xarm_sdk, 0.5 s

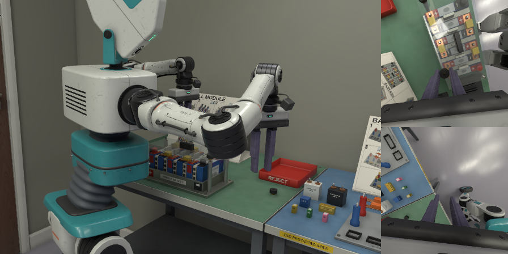R 301 -428 1026, 0 0 -100, -96 27 0, 32. L 414 104 1004, 0 0 -100, -99 -13 0, 27. Base. Camera -498 -1155 1399, 58 78 -24, 80 -60 3
right.set_servo_cartesian([301.2, -428.4, 1025.8, 179.9, 0.1, -105.4])
right.set_gripper_position(210)
left.set_servo_cartesian([414.4, 104.2, 1004.4, 180.0, -0.1, -82.3])
left.set_gripper_position(177)
base.move(0.0, 0.0, 0.0)

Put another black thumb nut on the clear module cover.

right.set_servo_cartesian([300.3, -428.7, 1026.2, 180.1, 0.2, -105.4])
left.set_servo_cartesian([414.2, 104.3, 1004.5, 179.9, 0.0, -82.3])
left.set_gripper_position(111)
base.move(-7.5, -0.3, 10.2)
